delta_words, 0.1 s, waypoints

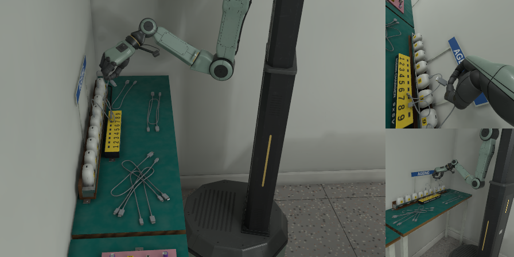R -310 891 1659, -44 90 -4, -52 -30 -80, 0, tips 22 48 129, 25 64 131, 9 54 76, -13 52 68. Base. Camera 1114, 2 56 83, 100 -4 0

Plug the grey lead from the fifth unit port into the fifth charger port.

R up 20 near 30 tipaway 6 ccw 12 tipleft 15t501509495i501492495m500500500r500500500 B501500500
